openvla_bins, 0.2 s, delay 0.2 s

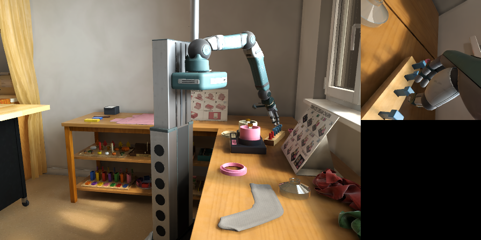R 617 23 1828, 28 96 1, 52 -16 84, 26, tips 15 27 124, 21 67 126, 4 67 125. Base. Camera 1224, -1 -98 -19

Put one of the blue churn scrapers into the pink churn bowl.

130 134 128 128 128 128 67 128 128 128 128 128 128 128 128 128 128 128 128
